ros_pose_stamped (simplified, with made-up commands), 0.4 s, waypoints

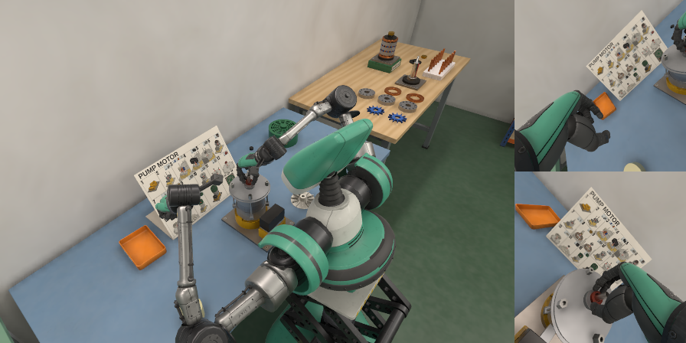R 432 0 222, 5 -6 -100, 98 19 3, 21, tips 14 26 124, 24 60 126, 6 63 125, -10 42 60, -21 40 54. L 382 329 332, -1 0 -100, -99 17 1, 14, tips 15 -27 124, 15 -68 126, 6 -44 74, -10 -40 66, -21 -40 59. Base. Camera -197 633 1056, 51 -55 -66, -75 -66 -3
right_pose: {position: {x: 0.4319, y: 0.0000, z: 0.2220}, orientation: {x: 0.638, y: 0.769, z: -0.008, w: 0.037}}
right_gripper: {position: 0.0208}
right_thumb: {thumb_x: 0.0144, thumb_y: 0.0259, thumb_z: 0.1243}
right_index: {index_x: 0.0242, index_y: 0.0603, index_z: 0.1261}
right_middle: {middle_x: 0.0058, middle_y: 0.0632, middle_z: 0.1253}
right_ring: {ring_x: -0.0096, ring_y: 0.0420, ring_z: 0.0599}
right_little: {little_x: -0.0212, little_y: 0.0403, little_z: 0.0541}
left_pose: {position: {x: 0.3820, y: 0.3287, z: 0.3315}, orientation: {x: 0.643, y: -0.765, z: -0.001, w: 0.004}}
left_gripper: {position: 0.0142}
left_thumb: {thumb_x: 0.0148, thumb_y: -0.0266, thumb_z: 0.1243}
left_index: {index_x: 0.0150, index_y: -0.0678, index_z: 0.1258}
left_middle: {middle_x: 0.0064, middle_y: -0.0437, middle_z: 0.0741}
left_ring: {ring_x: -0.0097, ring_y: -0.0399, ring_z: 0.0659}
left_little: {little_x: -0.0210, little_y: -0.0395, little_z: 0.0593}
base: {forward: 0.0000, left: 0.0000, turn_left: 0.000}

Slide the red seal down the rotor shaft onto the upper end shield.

right_pose: {position: {x: 0.4319, y: 0.0001, z: 0.2120}, orientation: {x: 0.638, y: 0.769, z: -0.008, w: 0.037}}
right_gripper: {position: 0.0056}
right_thumb: {thumb_x: 0.0164, thumb_y: 0.0319, thumb_z: 0.1234}
right_index: {index_x: 0.0233, index_y: 0.0573, index_z: 0.1249}
right_middle: {middle_x: 0.0058, middle_y: 0.0595, middle_z: 0.1237}
right_little: {little_x: -0.0209, little_y: 0.0404, little_z: 0.0541}
left_pose: {position: {x: 0.3824, y: 0.3286, z: 0.3314}, orientation: {x: 0.644, y: -0.765, z: -0.002, w: 0.004}}
left_gripper: {position: 0.0145}
left_thumb: {thumb_x: 0.0146, thumb_y: -0.0264, thumb_z: 0.1243}
left_index: {index_x: 0.0148, index_y: -0.0674, index_z: 0.1257}
left_middle: {middle_x: 0.0064, middle_y: -0.0438, middle_z: 0.0736}
left_ring: {ring_x: -0.0097, ring_y: -0.0398, ring_z: 0.0658}
left_little: {little_x: -0.0208, little_y: -0.0395, little_z: 0.0593}
base: {forward: 0.0002, left: -0.0001, turn_left: 0.000}
